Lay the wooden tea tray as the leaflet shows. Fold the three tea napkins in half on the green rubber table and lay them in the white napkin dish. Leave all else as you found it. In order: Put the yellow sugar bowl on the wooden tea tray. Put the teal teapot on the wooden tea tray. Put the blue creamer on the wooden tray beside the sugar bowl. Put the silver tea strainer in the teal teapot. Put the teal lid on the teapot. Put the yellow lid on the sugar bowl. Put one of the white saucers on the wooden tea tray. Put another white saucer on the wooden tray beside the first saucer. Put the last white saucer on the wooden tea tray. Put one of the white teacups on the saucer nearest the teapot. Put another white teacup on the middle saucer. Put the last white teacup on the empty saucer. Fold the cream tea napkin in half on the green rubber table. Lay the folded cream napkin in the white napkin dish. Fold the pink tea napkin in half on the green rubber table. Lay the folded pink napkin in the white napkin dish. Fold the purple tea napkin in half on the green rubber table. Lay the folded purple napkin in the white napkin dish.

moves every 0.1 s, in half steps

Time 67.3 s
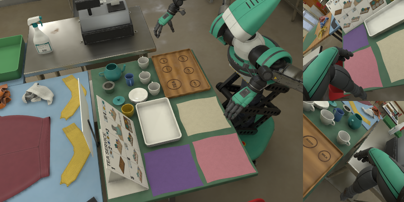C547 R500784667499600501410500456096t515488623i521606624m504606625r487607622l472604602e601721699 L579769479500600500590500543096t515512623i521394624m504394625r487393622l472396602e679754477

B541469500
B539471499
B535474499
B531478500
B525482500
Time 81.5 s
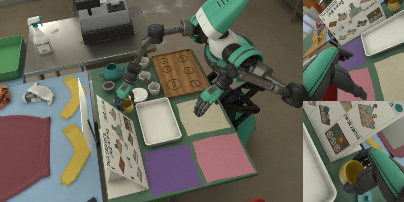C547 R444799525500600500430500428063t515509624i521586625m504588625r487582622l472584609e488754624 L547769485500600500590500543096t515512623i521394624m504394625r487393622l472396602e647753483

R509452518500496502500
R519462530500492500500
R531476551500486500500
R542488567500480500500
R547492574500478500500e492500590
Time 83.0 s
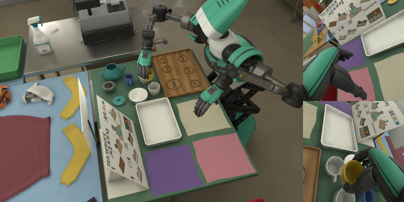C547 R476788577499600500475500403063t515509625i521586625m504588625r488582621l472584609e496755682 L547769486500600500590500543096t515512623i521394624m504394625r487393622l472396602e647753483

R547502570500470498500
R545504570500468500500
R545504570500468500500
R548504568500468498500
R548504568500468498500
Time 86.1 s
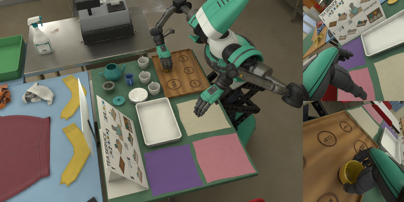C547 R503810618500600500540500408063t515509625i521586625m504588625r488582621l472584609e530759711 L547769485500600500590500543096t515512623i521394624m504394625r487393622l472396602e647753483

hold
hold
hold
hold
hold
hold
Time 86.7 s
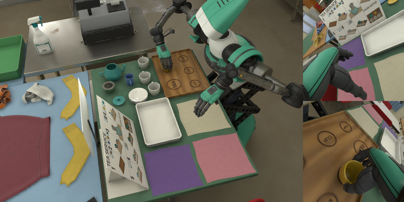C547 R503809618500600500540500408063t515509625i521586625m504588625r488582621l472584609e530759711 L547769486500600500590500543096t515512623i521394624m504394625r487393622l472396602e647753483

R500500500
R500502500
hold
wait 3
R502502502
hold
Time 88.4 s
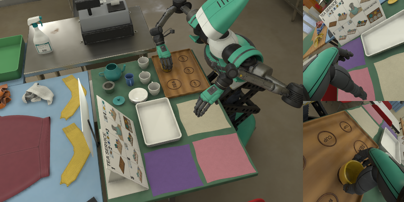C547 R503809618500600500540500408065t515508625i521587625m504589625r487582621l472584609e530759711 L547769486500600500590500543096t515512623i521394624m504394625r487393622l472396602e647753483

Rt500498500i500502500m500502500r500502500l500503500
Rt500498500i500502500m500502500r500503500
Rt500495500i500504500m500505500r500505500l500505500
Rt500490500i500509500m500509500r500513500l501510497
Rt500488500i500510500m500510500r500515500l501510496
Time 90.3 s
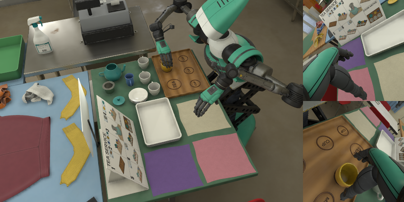C547 R502800618500600500540500408096t515488623i521606624m504606625r487606621l473603603e530759711 L547769486500600500590500543096t515512623i521394624m504394625r487393622l472396602e647753483

R467438510500510500500t500499500
R456436516500514500500
R452436517500516500500
R457446514500512500500
R469462510500508500500
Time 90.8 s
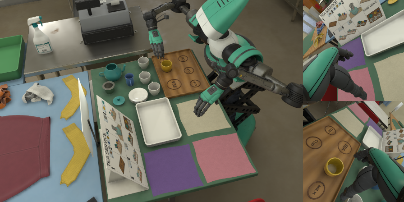C547 R491784622500600499529499404096t515488623i521606624m504606625r487606621l473603603e527758710 L547769486500600500590500543096t515512623i521394624m504394625r487393622l472396602e647753483

R482480507500506500500
hold
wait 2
Rt500499500i500502499
Rt500494497i500508496m500505498r500502499
Rt500485492i500515491m500513492r500509495l499506496
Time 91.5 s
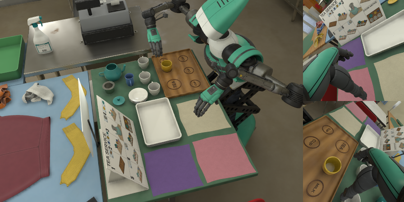C547 R490782623500600499527500404096t515487623i521605624m504606625r487606621l473603603e527757710 L547769486500600500590500543096t515512623i521394624m504394625r487393622l472396602e647753483

Rt501480488i500522486m500518488r500517489l499510493
Rt501481486i500519485m500518486r501519487l497518485
Rt498490491m500513490r501512491l497519483
Rt499496495r500509493
Rt499499497r500505496
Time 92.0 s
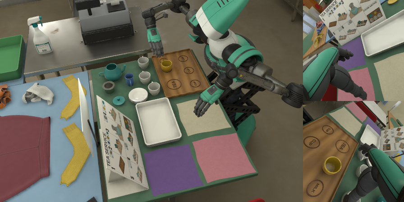C547 R490782623500600499527500404096t514464608i521629608m504629609r488627608l470622587e527757710 L547769486500600500590500543096t515512623i521394624m504394625r487393622l472396602e647753483

Rt501499498l499503496
R490498498500502500500t500505505i500493506m500494505r500493506l502495505
R473496495500504500500t500512510i500488510m500489510r500489509
R451496490502508500500t500506506i500498501m500499500r500494505l501497503
R429494486502514500500t500505503i500497501m500498500r500496503l500498502
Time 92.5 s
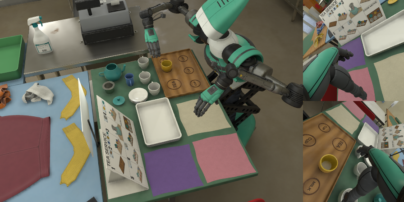C547 R484782622500600500524500403096t515472614i521621614m504623616r488622613l472617593e523757708 L547769486500600500590500543096t515512623i521394624m504394625r487393622l472396602e647753483

R418492484500516500500t500499499i500496502m500496502r500497502l500499501
R413492485500516500500t501500500i500496504m500496504
R413492485500516502500t500501501i500497503m500496504
R413490485500516502500t500502501i500498501m500498502e454492463
R413490485500518502500t500503502i500498501e455490459
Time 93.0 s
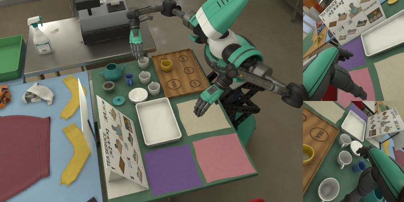C547 R463780618500600500510500401096t515473614i521619616m504620617r488619614l472615594e509757698 L547769486500600500590500543096t515512623i521394624m504394625r487393622l472396602e647753483

R413490485502518502500i500496502m500498501e457492457
R414496483502516500500i500500501e458492453
R414500481500516502500t500504501i500499500m500498500
R416508480500516502500t500501500i500501499m501500500
R417514478500518502500t500499500m500501500
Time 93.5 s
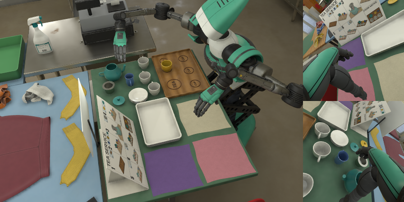C547 R437779613501600500493500400096t515478616i521616617m504617618r488619614l472615594e498755685 L547769486500600500590500543096t515512623i521394624m504394625r487393622l472396602e647754483

R417520478502518502500m500501500
R419522478502518502500t500499500i500501500
R432526481500514502500
R452534484500508502500
R469538492
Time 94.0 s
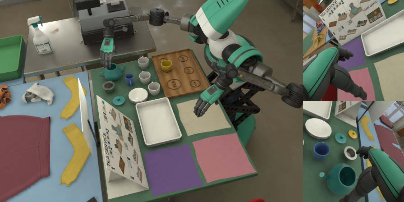C547 R418786607501600500480500402096t515476616i521618617m504618618r488619614l472615594e490756670 L547769485500600500590500543096t515512623i521394624m504394625r487393622l472396602e647754483

R485532495e498504491
R494522499
hold
hold
hold
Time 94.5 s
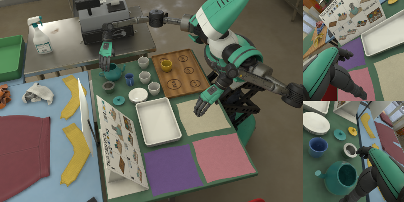C547 R416791606500600500479500402096t515476616i521618617m504618618r488619614l472615594e490757669 L547769486500600500590500543096t515512623i521394624m504394625r487393622l472396602e647754483

hold
R500506500500502500500
R502512498
R504522499
R504528501
R504530501
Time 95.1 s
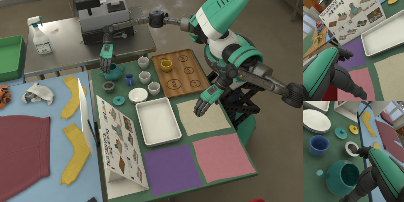C547 R416795606500600500479500402096t515476616i521618617m504618618r488619614l472615594e490759670 L547769486500600500590500543096t515512623i521394624m504394625r487393622l472396602e647754483

R502528500
R502524500
R502516500
R500508500
hold
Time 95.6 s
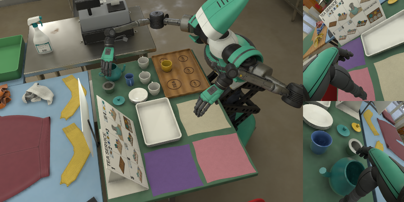C547 R417801606500600500479500402096t515476616i521618617m504618618r488619614l472615594e490761671 L547769486500600500590500543096t515512623i521394624m504394625r487393622l472396602e647754483

hold
hold
R500502500
R500506500
R502510500
R502510500
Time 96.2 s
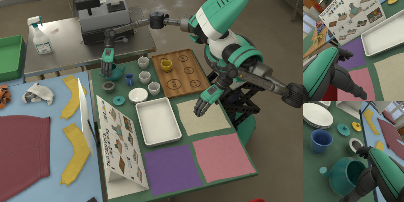C547 R417802606500600500479500402096t515476616i521618617m504618618r488619614l472615594e490762671 L547769486500600500590500543096t515512623i521394624m504394625r487393622l472396602e647754483

R500510500
R500512500
R502512500
R502510500498500502500
R500510500
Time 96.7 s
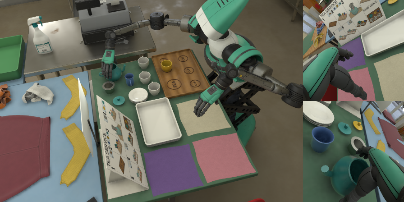C547 R417806606500600499479499402096t515476616i521618617m504618618r488619614l472615594e491763672 L547769486500600500590500543096t515512623i521394624m504394625r487393622l472396602e647754483

R500510500
R500510500
R500510500
R500508500
hold
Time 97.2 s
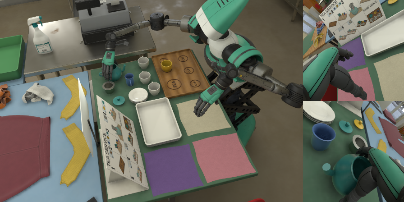C547 R417808606500600499479499402096t515476616i521618617m504618618r488619614l472615594e491764672 L547769486500600500590500543096t515512623i521394624m504394625r487393622l472396602e647754483

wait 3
Rt500501501i500497502m500497502r500497502l500497502
Rt500505503i500495503m500495503r500495503l500495504
Ri500495503m500495503r500495503l500495504
Ri500495503m500495503r500495503l499494504
Rt500502501i500496503m500496503r500496503l499493505
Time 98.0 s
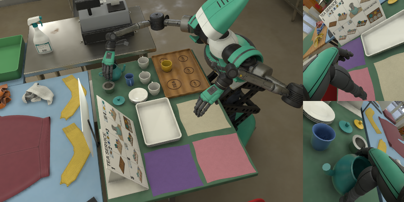C547 R417808606500600499479499402096t515481619i521613620m504613621r488613618l472608600e491764672 L547769486500600500590500543096t515512623i521394624m504394625r487393622l472396602e647754483

Ri500496503m500496503r500496503l500494504
Rt500502501i500495503m500495503r500495503l500496502
Rt500505503i500493503m500494502r500494502l500497502
Ri500498501m500494501r500494501l500496502
Rt500501500m500495500r500495500l500495502
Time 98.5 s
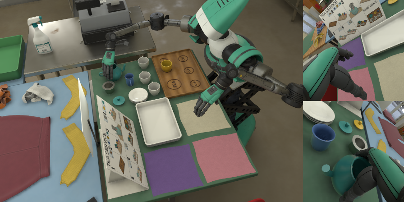C547 R417808606499600499479499402096t515481620i521609623m504606625r488605622l472598605e491764672 L547769485500600500590500543096t515512623i521394624m504394625r487393622l472396602e647754483

Rt500510503i500495502m500499500r500496500l500502499
Rt500522505i500487504m500495501
Rt500534506i500481505m500492501r500496501
Rt500536505i499480505m500490501r500495501
Rr500493501
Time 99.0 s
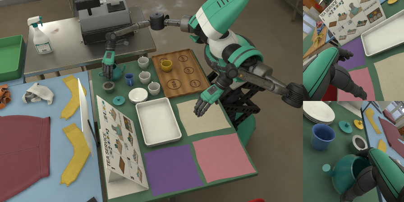C547 R417808606500600499479499402096t515485622i521607624m504606625r488604621l472600605e491764672 L547769486500600500590500543096t515512623i521394624m504394625r487393622l472396602e647754483

Rm501489502
Rm501488502
Rt500532504i499480505
hold
hold
R502500502
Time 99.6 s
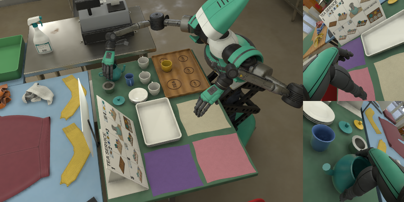C547 R417808606500600500479500402096t516486622i521609623m503608625r487605621l472600605e491764671 L547769485500600500590500543096t515512623i521394624m504394625r487393622l472396602e647754483

R502496502t498532504i499479505r501491502
R500488502
R500480502
R500474500
R502476498
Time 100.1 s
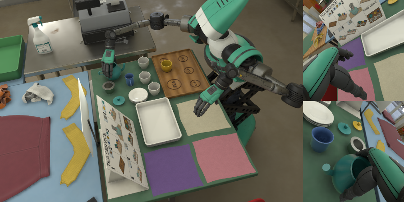C547 R417804606500600499479499402096t516486622i521608623m503607625r487604621l472600605e491763672 L547769486500600500590500543096t515512623i521394624m504394625r487393622l472396602e647754483

R502478498
R500482500
R500488500t497531504r501492502
hold
hold
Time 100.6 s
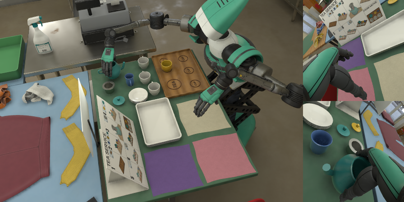C547 R417802606500600499479499402096t516486622i521608623m504607625r488604622l472600605e491762672 L547769486500600500590500543096t515512623i521394624m504394625r487393622l472396602e647754483

hold
hold
R502486500e500488500
R502472502
R504456503t496531504r501493502
R506448501502500500500
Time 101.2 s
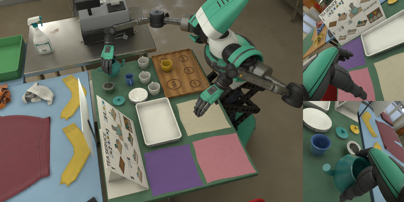C547 R417796606500600499479499402096t515486622i521608623m504607625r488605622l472600605e491760672 L547769486500600500590500543096t515512623i521394624m504394625r487393622l472396602e647753483

R506442501
R510444500
R521456496500508498500
R534470492500516498500
R547482489500520500500
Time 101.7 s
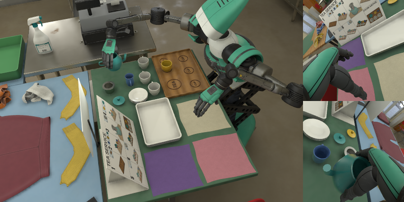C547 R423785605500600500471500404096t514486622i521608623m504607625r488605622l472600605e492756675 L547769485500600500590500543096t515512623i521394624m504394625r487393622l472396602e647753483

R556488484500524500500
R560492483500526500500e528492546
R560494483500526500500t498530504m501486501
R560494483500526500500
R560494483500526498500
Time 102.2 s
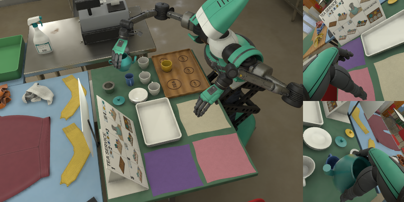C547 R437784601499600501450500413096t514486622i521608623m504607625r488605622l472600605e499755686 L547769486500600500590500543096t515512623i521394624m504394625r487393622l472396602e647753483

R560492483498526498500
R560492483500526498500
R560494483500526500500
R560494483500526500500
R560494483500526498500
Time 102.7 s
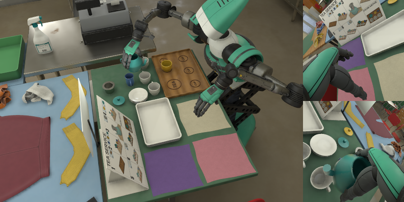C547 R455783596500600500429500430096t514486622i521608623m504607625r488605622l472600605e502754690 L547769486500600500590500543096t515512623i521394624m504394625r487393622l472396602e647753483

R558494483500526498500t498529504
R558494483500526500500
R558496483500526500500
R556498483502526498500e487484483
R554500484502526498500e484482477
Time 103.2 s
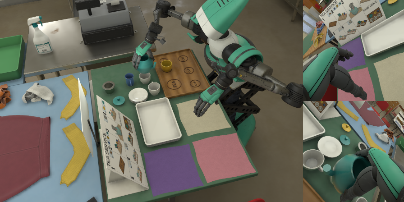C547 R471783591500600500413500450096t514486622i521608623m504607625r488605622l472600605e501752688 L547769486500600500590500543096t515512623i521394624m504394625r487393622l472396602e647753483

R554500484500526498500e484484477
R556502484500526498500t499528504
R556500486502526500500
R556502484502526500500
R554500484500526498500
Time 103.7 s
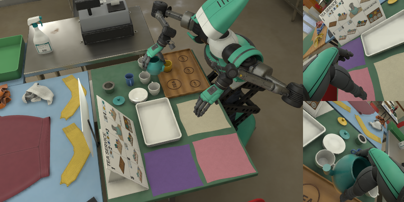C547 R486784587500600500404500473096t515486622i521608623m504607625r488605622l472600605e495748679 L547769486500600500590500543096t515512623i521394624m504394625r487393622l472396602e647753483

R554502484500526498500
R554500484500526500500
R554500484502526500500e484462436
R554500484502526498500e489452433
R554500484500528500500e497452434
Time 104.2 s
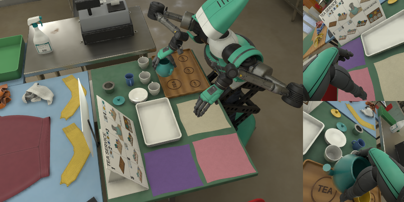C547 R499785583500600500400500495096t515486622i521608623m504607625r488605622l472600605e490740663 L547769486500600500590500543096t515512623i521394624m504394625r487393622l472396602e647753483

R552502486500528500500e505446434
R549508487502526500500e509450432
R539516489500520500500e511462445
R530526492500514498500e510470461
R519526496500508498500e512476470
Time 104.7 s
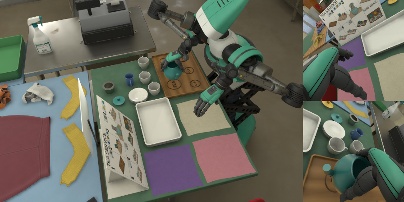C547 R511790579500600500401500517096t515486622i521607623m504607625r488605622l472600605e492728647 L547769485500600500590500543096t515512623i521394624m504394625r487393622l472396602e647753483

R511520498500506500500e506488481
R506508499e504492491
hold
Rt497527504i498479505
hold
R500498500
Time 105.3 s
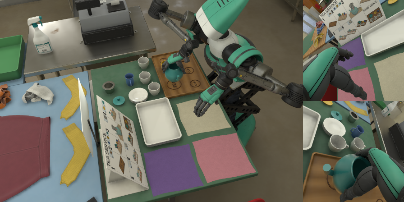C547 R512792579500600500402500519096t515486622i521608623m504607625r488605622l472600605e493726644 L547769486500600500590500543096t515512623i521394624m504394625r487393622l472396602e647753483

R500504500e502496498
R500512500e504490499
R500520500e507486495
R500526498e502494492
R500528498500498500500e498504487
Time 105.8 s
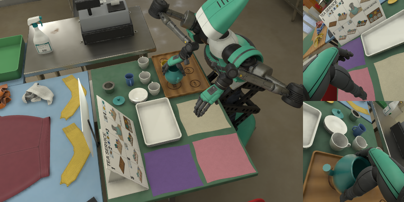C547 R512797579500600500402500519096t515485622i521608623m504607625r488604622l472600605e494725643 L547769485500600500590500543096t515512623i521394624m504394625r487393622l472396602e647753483

R500528498e497510485
R500522500e498506491
R500516500
R500506500
hold
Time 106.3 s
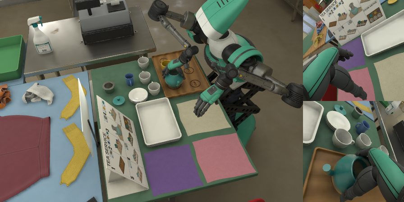C547 R512803579500600500402500518096t515485622i521608623m504607625r488604622l472600605e493727640 L547769485500600500590500543096t515512623i521394624m504394625r487393622l472396602e647753483

hold
Rt497526504m501486502
hold
R500498500
R500502500
R500504500
R502504500
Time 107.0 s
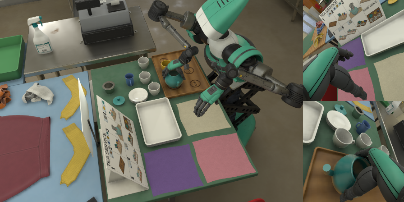C547 R512804579500600500402500518096t515485622i521607623m504607626r488604622l472600605e493727640 L547769485500600500590500543096t515512623i521394624m504394625r487393622l472396602e647753483

R502506500
R500506500
R500504500
R500504500
R500504500
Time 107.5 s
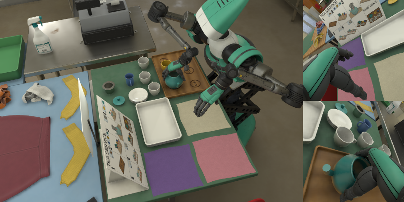C547 R512806578500600500402500518096t515485622i521607623m504607626r488604622l472600605e493728639 L547769485500600500590500543096t515512623i521394624m504394625r487393622l472396602e647753483

R500506500
hold
R500496500
hold
R500498500
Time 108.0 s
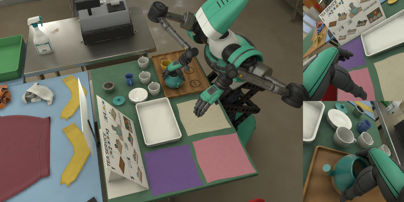C547 R512806578500600500402500518096t515485622i521607624m504606626r488604622l472600605e493728638 L547769485500600500590500543096t515512623i521394624m504394625r487393622l472396602e647753483

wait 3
R500500502t498518504i499485504m501491501r501496501
Rt499505501i500496501m500497500r500499500
Rt500499500i500501500m500501500r500501500
Ri500502499m500502499r500502500l500501499
Rt500499500i500502499m500502499r500502499l500502499
